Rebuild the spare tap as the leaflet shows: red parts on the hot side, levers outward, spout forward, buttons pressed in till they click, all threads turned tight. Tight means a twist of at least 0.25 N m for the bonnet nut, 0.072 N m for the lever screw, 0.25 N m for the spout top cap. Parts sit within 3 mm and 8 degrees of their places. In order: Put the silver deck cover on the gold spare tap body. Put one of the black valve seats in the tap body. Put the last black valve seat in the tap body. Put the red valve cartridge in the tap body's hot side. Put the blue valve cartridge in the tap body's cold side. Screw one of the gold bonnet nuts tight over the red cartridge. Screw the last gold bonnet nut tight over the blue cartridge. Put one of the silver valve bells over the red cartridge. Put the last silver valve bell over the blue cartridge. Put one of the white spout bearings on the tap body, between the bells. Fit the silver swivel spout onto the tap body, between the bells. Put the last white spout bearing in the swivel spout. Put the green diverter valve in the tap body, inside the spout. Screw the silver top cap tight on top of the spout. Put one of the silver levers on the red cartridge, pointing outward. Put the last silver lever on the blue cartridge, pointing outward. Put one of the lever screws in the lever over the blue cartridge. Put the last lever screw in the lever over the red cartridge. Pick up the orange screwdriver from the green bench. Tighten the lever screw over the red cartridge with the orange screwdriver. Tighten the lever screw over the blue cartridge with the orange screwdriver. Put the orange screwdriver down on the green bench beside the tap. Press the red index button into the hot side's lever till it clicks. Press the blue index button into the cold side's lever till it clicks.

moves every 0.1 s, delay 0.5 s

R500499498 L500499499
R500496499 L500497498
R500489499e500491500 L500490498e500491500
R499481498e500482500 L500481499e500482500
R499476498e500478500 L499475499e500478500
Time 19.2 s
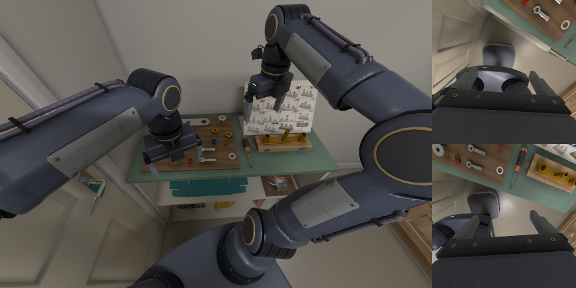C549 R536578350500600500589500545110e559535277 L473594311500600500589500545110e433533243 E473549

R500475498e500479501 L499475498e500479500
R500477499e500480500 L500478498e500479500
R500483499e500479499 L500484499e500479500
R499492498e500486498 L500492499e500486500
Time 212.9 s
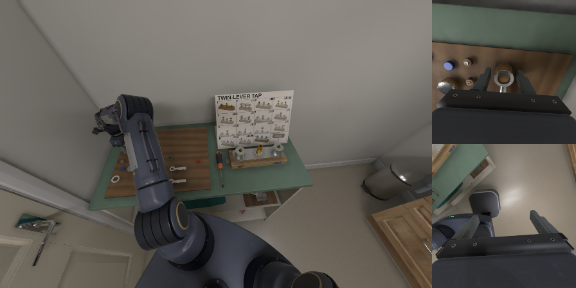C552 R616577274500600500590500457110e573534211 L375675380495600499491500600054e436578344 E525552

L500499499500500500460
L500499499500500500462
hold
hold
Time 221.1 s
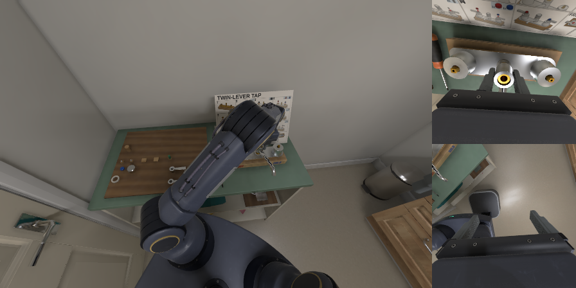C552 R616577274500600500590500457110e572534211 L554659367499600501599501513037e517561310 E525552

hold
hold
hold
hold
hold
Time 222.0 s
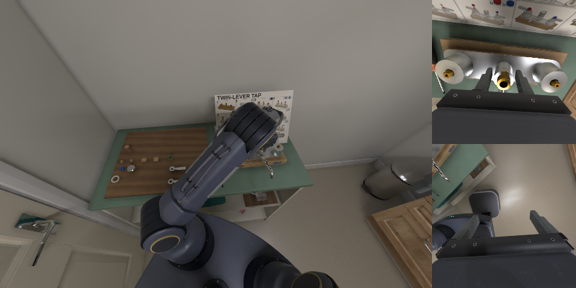C552 R616577274500600500590500457110e572534211 L554663366499600501599501513049e518563310 E525552

L496464499
L484467497500498500500
L470476495500496500500
L457487492500496500500
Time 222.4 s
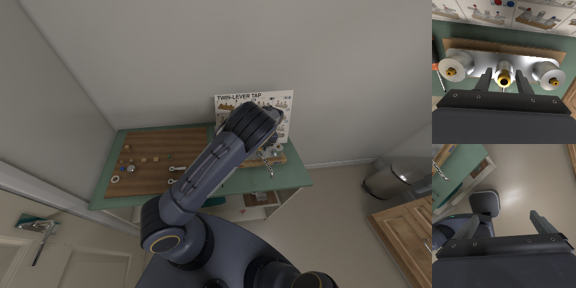C552 R616577274500600500590500457110e572534211 L554661366499600501599501513049e517562310 E525552

L449496490499495500504
L445502490499494500500e474480492
L444504490500494500500e475483492
L445505490500494500500
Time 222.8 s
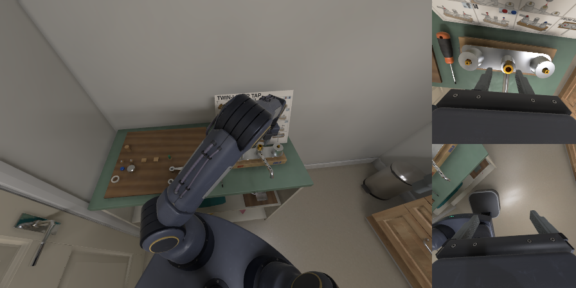C552 R616577274500600500590500457110e572534211 L550647366499600501599501515049e512555307 E525552

L444506490500493500500
L444507490500492500500
L445507489500492501500
L444506489500492501500
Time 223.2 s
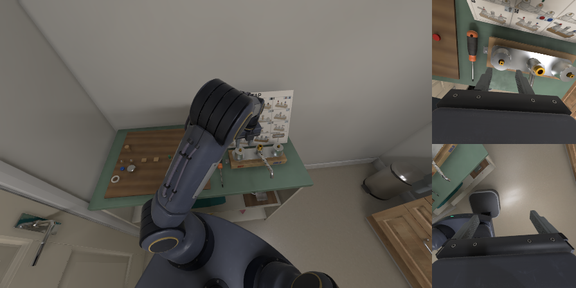C552 R616577274500600500590500457110e572534211 L532646362500600500598500521049e501545303 E525552

L445506490500492500500
L444507490500492500500
L444507490500492500500
L445506490500491501500
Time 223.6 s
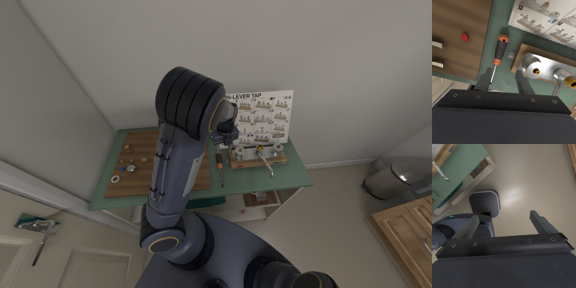C552 R616577274500600500590500457110e572534211 L505649358500600501594500533053e489539301 E525552

L445506489500491501500
L444506489500492500500e478499502
L446506490500492500500e479500503
L444507490500491501500
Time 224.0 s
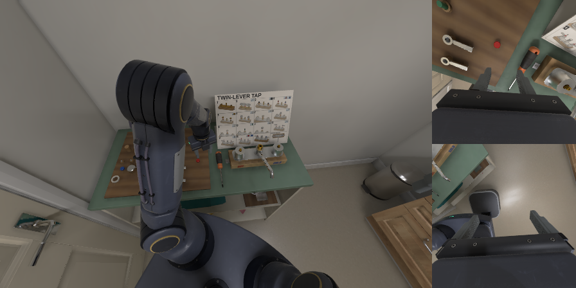C552 R616577274500600500590500457110e572534211 L482652354500600500590500544053e476536301 E525552

L445507489500492501500
L444506489500492500500
L446506490500492500500
L445507490500492501500
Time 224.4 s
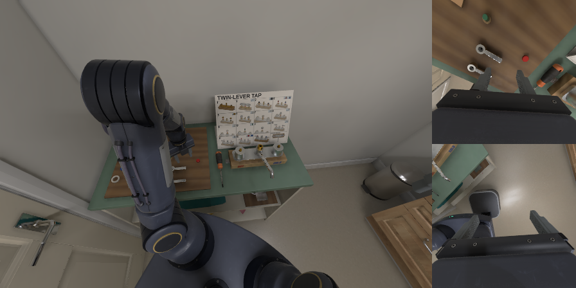C552 R616577274500600500590500457110e572534211 L458655350500600501584499555053e465535301 E525552

L446506490500492501500
L445506489500492500500
L445507489500493500500
L446507490500494501500
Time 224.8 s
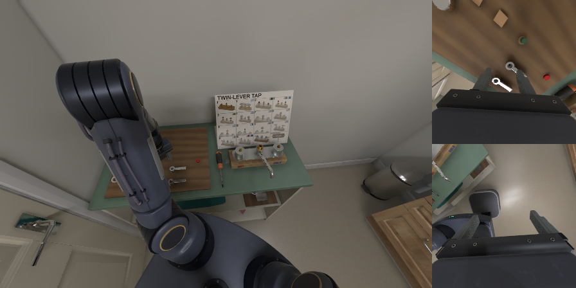C552 R616577274500600500590500457110e572534211 L434658345501600500576499565053e455536303 E525552

L445506490500493501500
L445507489500493500500
L446509489500494500500
L453511490500496500500
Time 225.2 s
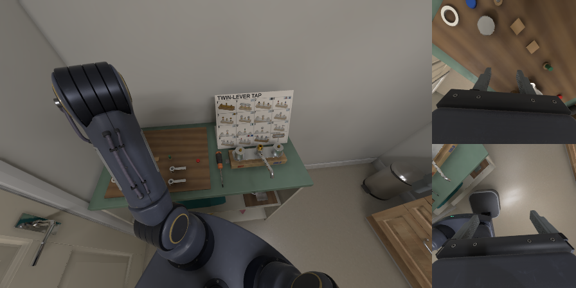C552 R616577274500600500590500457110e573534211 L411661341501600500568499573053e447539309 E525552

L462512492500497500500
L476513495500498501500
L489513497501498501500
L497509499
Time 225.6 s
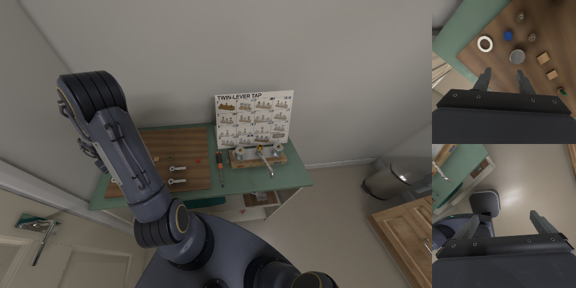C552 R616577274500600500590500457110e573534211 L387665337500600500561500580053e437547317 E525552

L500504499
hold
hold
hold
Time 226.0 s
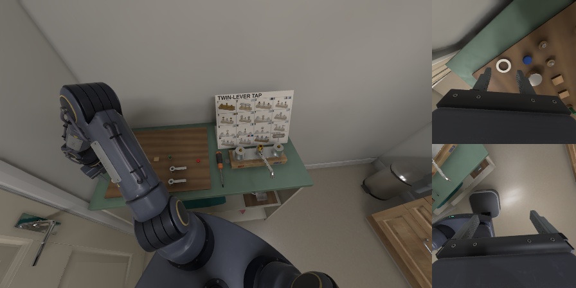C552 R616577274500600500590500457110e573534211 L373670335500600500557500582053e428556323 E525552

hold
hold
L502499499
hold
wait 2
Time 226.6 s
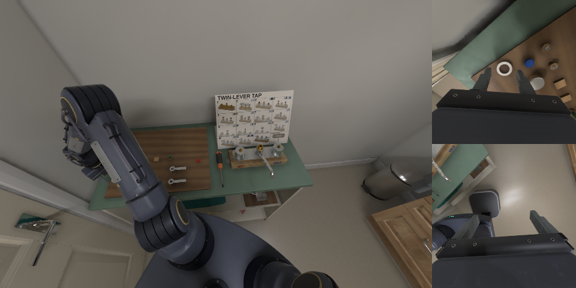C552 R616577274500600500590500457110e573534211 L373672335500600500557500582053e426557324 E525552

L500503499
L499507500
L499510500499500500500
L500511500
L500510499
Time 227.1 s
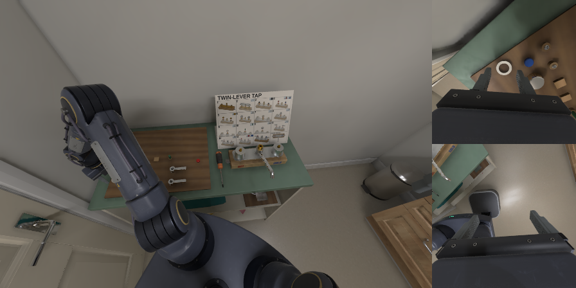C552 R616577274500600500590500457110e573534211 L374672335500600500557500582053e427557323 E525552

L500508499
hold
hold
L501499499500500500460
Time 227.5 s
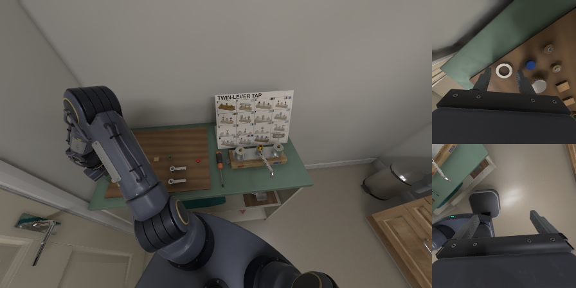C552 R616577274500600500590500457110e573534211 L373675335500600500557500582053e426559325 E525552

L501500499500500500460
L500500499500500500460
L500499499e502501502
Le502501502
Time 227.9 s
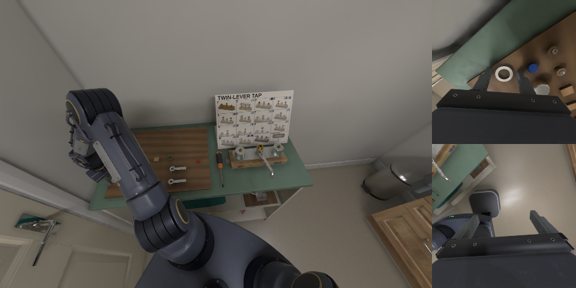C552 R616577274500600500590500457110e573534211 L373679335500600499557500582053e424561326 E525552

L500499499500501500462
hold
hold
hold
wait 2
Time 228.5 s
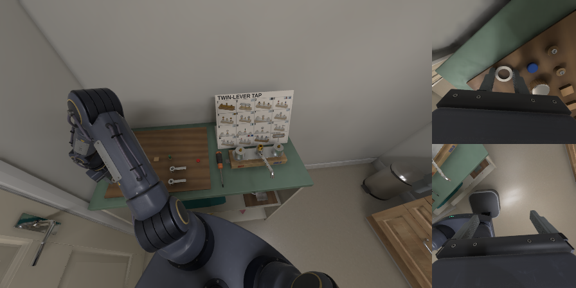C552 R616577274500600500590500457110e573534211 L373678335500600499557500582036e425562327 E525552

hold
L502492499
L506484500501501500500
L520477503501502500500
L535474505500504500500
L545478507499505500500
L550485508499506500500
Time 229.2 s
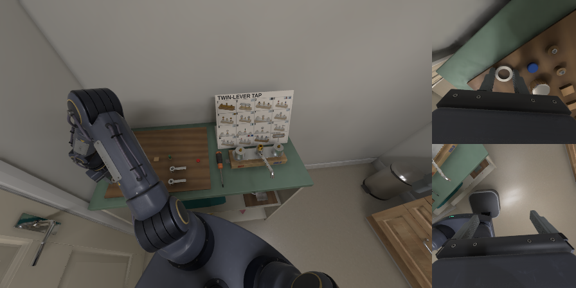C552 R616577274500600500590500457110e573534211 L373678335500600499557501582036e425562327 E525552

L553489508500506500500
L554491509500506499500
L553492508500507499500e524486487
L554492509500507500500
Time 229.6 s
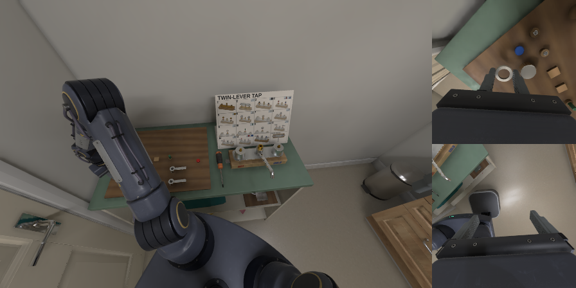C552 R616577274500600500590500457110e573534211 L384669337499600500561500580036e432553322 E525552

L554492509500507500500
L554493509500508499500
L553493509500508499500
L553492509500508500500
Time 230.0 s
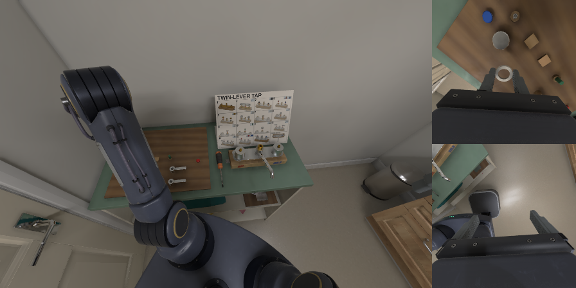C552 R616577274500600500590500457110e573534211 L406664341500600500568500574036e443543315 E525552

L555492509500508500500
L554492509500509499500
L553492508500509499500
L553492508500508499500
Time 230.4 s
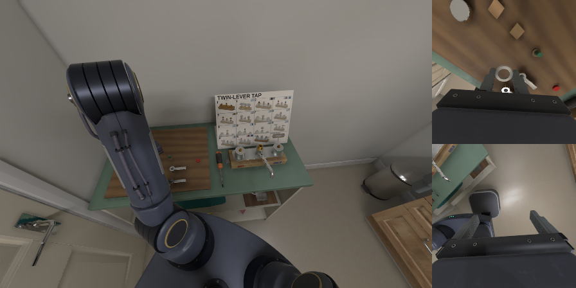C552 R616577274500600500590500457110e572534211 L429661345500600500576500566036e453538309 E525552

L553493509500508499500
L554493509500509499500
L554492509500509500500
L553492509500508500500e529504497
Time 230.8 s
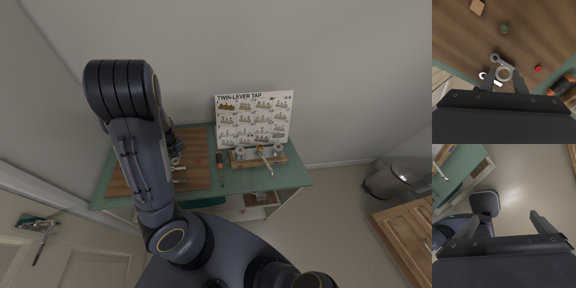C552 R616577274500600500590500457110e572534211 L453658349499600500583501555036e463536305 E525552

L552492509500508499500e528505498
L552492509500508499500
L552492508501508499500
L553493509501508499500
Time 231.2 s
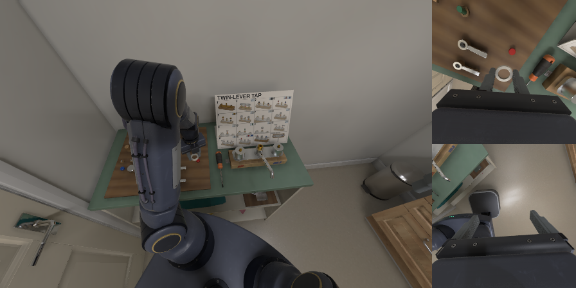C552 R616577274500600500590500457110e572534211 L476655353500600499590501544036e473536303 E525552

L553493509500507499500
L553492509500507500500
L553492509500507500500
L553492509500507499500
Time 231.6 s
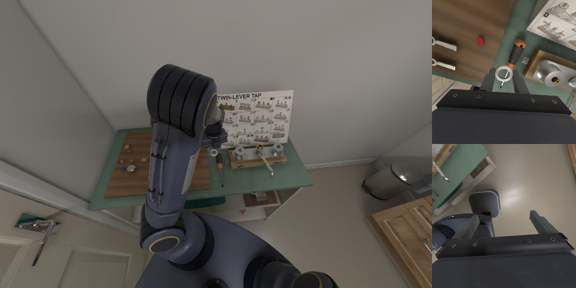C552 R616577274500600500590500457110e572534211 L499652357499600499594501533036e486538302 E525552

L552494509500506499500
L551495509500505499500
L547498508500505499500
L538501507500504499500
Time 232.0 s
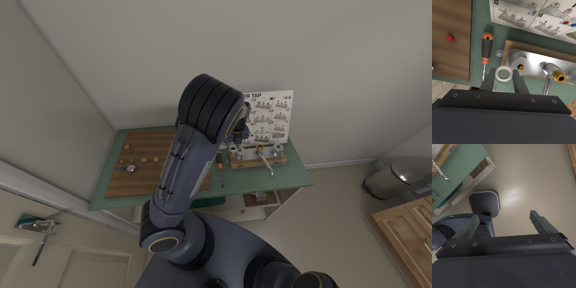C552 R616577274500600500590500457110e572534211 L519649361499600500597501524036e497543303 E525552

L523506504
L510509501501501500500
L502508500
L500504500
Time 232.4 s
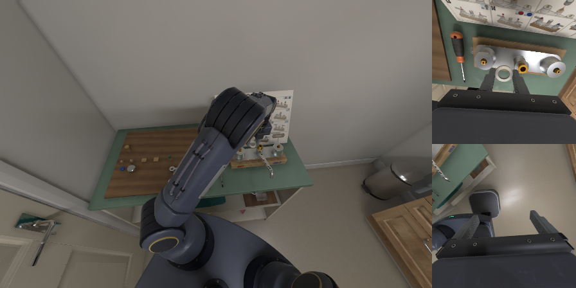C552 R616577274500600500590500457110e572534211 L546646365500600499599500514036e508551305 E525552

hold
hold
hold
hold
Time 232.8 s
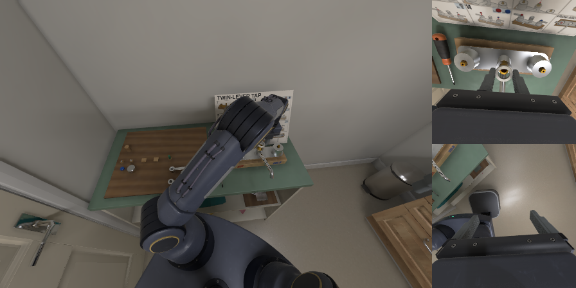C552 R616577274500600500590500457110e572534211 L554649366500600499599501511036e514557308 E525552

hold
L497499500
hold
L497499500
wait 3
L499500499
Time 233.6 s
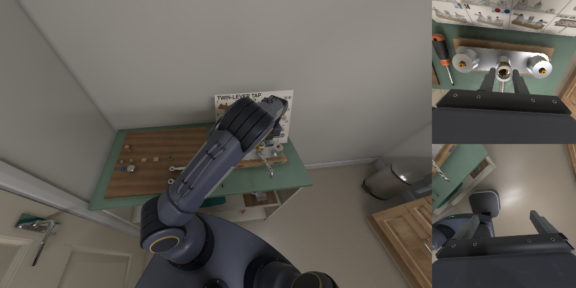C552 R616577274500600500590500457110e572534211 L555650367500600500599500511036e514558308 E525552

L500502499499500499500
L500503499
L499504499e504503499
L498505499
L499505499
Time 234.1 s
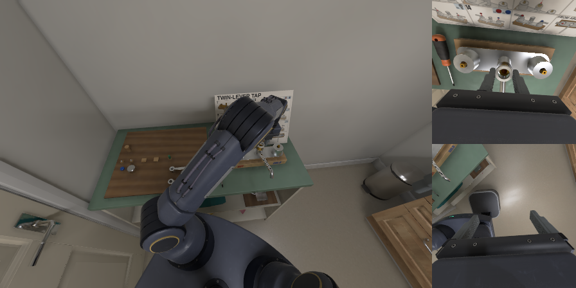C552 R616577274500600500590500457110e572534211 L554650367500600500599500511036e514558308 E525552

L499505500
L499506499
L499506499
L499505499
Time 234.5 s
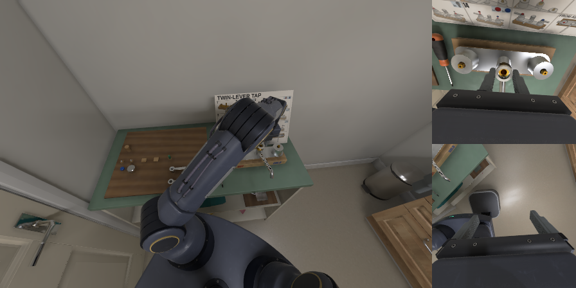C552 R616577274500600500590500457110e572534211 L554652367500600499599500511036e515558309 E525552

hold
hold
hold
hold
